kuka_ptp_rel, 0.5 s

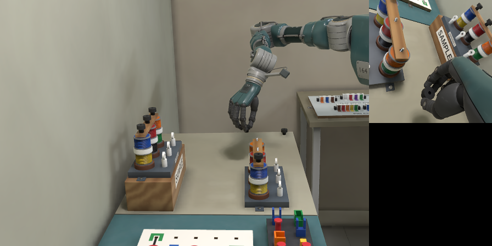R joints 78 76 -92 134 50 -57 51, 438 -185 137, 1 -1 -100, 95 31 0, 17, tips 15 31 124, 22 63 126, 4 62 125, -12 56 121, -28 58 109. Torso joints 698. Base. Camera 1220 1091 620, -38 -87 -30, -91 42 -6

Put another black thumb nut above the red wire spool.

PTP_REL {A1 5.37, A2 -22.37, A3 2.24, A4 -6.96, A5 1.85, A6 -12.48, A7 10.78}
GRIP(1.6)
SET_torso({t1 -1.5})
